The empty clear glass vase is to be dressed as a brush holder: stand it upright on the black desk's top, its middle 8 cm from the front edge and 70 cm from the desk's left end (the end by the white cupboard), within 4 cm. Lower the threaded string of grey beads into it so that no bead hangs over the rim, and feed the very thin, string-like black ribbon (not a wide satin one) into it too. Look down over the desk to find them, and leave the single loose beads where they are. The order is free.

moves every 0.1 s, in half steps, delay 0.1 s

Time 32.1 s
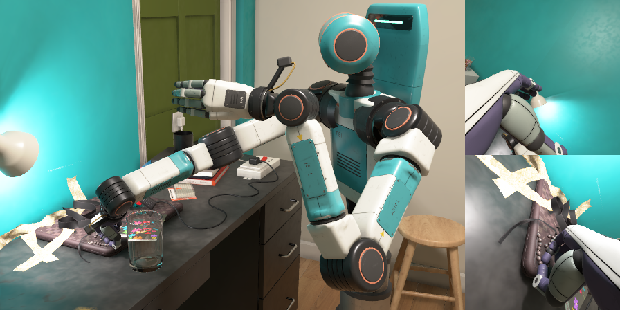C516 R420657570521595524432496574000t517539603i519555603m507532573r492529567l483531559e491596590 L483547525452515587587521544093t515510622i521397619m504395623r487394619l472399598e556622477

hold
hold
hold
hold
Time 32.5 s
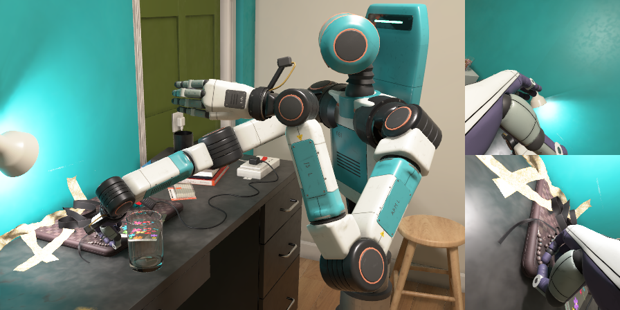C516 R420657570521595524432496574000t517539603i519555603m507532573r492529567l483531559e491596590 L483547525452515587587521544093t515510622i521397619m504395623r487394619l472399598e556622477

hold
hold
hold
hold
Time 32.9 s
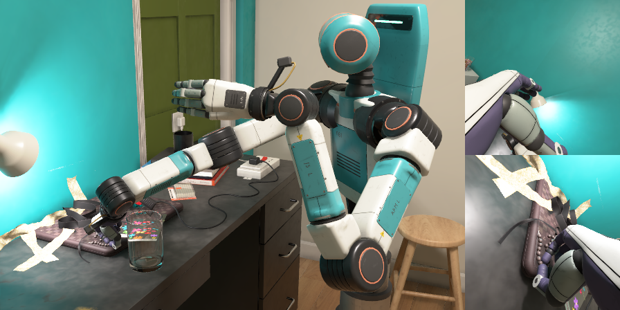C516 R420657570521595524432496574000t517539603i519555603m507532573r492529567l483531559e491596590 L483547525452515587587521544093t515510622i521397619m504395623r487394619l472399598e556622477

hold
hold
hold
R502492500
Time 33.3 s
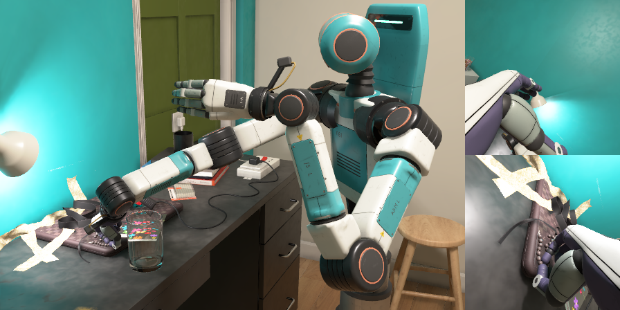C516 R420657570521595524432496574000t517539603i519555603m507532573r492529567l483531559e491596590 L483547525452515587587521544093t515510622i521397619m504395623r487394619l472399598e556622477

R502480500
R500464502t500502500m500500501r500501499
R500450502m500501503r500501500l500500503
R500440500498500502500m500501504r499501501l500500504
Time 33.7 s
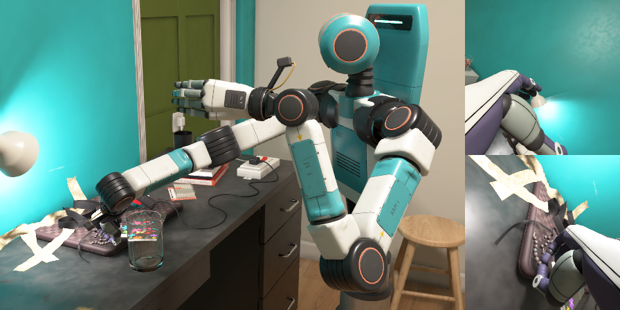C516 R420653570521595524432496574000t517539603i519555603m507532573r492529567l483531559e489595593 L483547525452515587587521544093t515510622i521397619m504395623r487394619l472399598e556622477

R502436500496498502500t500502499r499500502
R506428498490498503500m500501503l501500503
R510418497484496505500
R512412499479496510500
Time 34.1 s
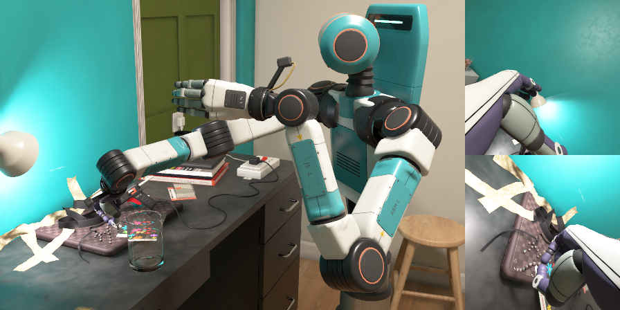C516 R420639569518596520432498573000t517539604i519555603m507533577r492529570l483531562e486592602 L483547525452515587587521544093t515510622i521397619m504395623r487394619l472399598e556622477

R514410497477496510500e481472564
R521412490475494510500t500503498e481456562
R535420483475494510500m500500499r500500498e487458561
R550444474475494510500t500504497i501497498m500499498r500500497l501500500e492472549
